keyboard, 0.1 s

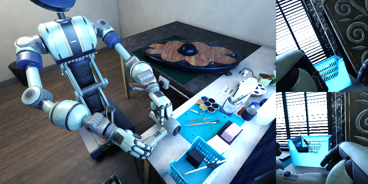R 8 546 258, 70 70 14, 50 -35 -79, 73, tips 15 3 125, 21 91 126, 4 90 125, -12 91 122. L 84 488 319, 12 82 -56, -49 54 68, 0, tips 21 -44 80, 18 -48 125, 6 -44 75, -10 -40 66. Camera 1454, -2 69 72, 100 3 0

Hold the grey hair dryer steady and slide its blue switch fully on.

R> d4 f4 w1 x7 middle 0 -2 0
